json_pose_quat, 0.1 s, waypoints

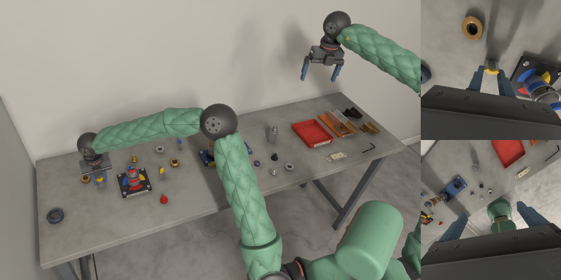R 696 30 457, 0 0 -100, 0 -100 0, 110. L 495 878 53, 0 -1 -100, 41 -91 0, 31. Base. Camera -327 515 1078, 72 -6 -69, -3 -100 7
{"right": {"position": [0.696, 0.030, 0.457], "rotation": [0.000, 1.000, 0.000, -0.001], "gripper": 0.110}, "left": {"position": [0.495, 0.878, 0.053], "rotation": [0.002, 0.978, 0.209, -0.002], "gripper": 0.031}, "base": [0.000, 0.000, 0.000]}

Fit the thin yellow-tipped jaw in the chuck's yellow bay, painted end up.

{"right": {"position": [0.696, 0.031, 0.457], "rotation": [0.000, 1.000, 0.000, 0.000]}, "left": {"position": [0.498, 0.869, 0.097], "rotation": [0.000, 0.953, 0.304, -0.001], "gripper": 0.000}, "base": [0.000, -0.001, -0.001]}
